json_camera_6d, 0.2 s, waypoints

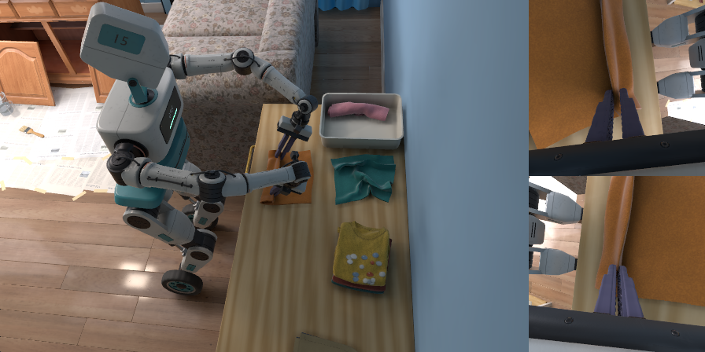R 38 61 1784, -31 28 91, 92 32 22, 4. L 62 -85 1891, -38 69 61, -92 -32 -22, 12. Base. Camera 1493, -11 -60 -79
{"right": {"position": [0.038, 0.061, 1.784], "rotation": [0.230, -0.903, 0.363, 0.922, 0.321, 0.216], "gripper": 0.004}, "left": {"position": [0.062, -0.085, 1.891], "rotation": [-0.042, 0.648, -0.760, -0.923, -0.317, -0.220], "gripper": 0.012}, "base": [0.000, 0.000, 0.000]}

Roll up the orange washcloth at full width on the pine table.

{"right": {"position": [0.041, 0.063, 1.788], "rotation": [0.191, -0.909, 0.372, 0.964, 0.245, 0.105], "gripper": 0.005}, "left": {"position": [0.066, -0.081, 1.894], "rotation": [-0.080, 0.654, -0.753, -0.964, -0.243, -0.108], "gripper": 0.009}, "base": [0.000, 0.000, 0.000]}
